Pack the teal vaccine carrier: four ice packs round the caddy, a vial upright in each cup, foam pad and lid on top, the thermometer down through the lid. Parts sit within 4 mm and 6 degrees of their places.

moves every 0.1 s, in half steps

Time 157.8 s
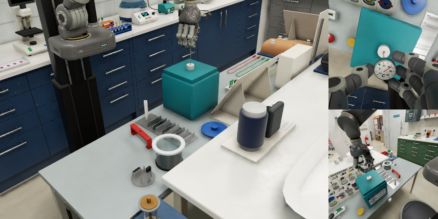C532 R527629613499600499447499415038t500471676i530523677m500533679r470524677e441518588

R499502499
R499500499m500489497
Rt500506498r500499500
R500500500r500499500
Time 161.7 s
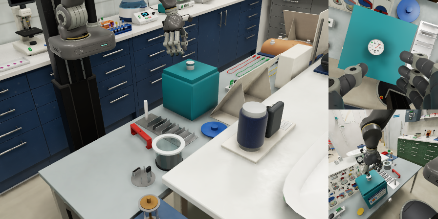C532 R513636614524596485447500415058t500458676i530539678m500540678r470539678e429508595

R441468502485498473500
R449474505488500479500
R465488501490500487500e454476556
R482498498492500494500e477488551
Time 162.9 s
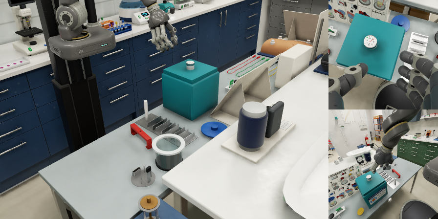C532 R502630615540588475447500415058t500458676i530539678m500540678r470539678e408496618

hold
hold
hold
hold
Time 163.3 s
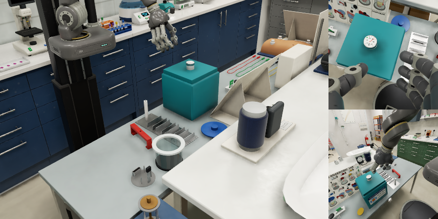C532 R502630615540588475448500415058t500458676i530539678m500540678r470539678e408496618

hold
hold
hold
hold
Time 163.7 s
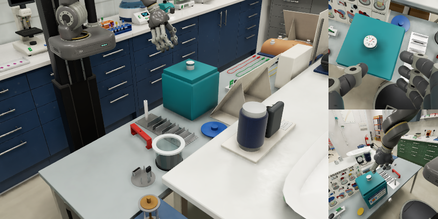C532 R502630615540588475448500415058t500458676i530539678m500540678r470539678e408496618

done
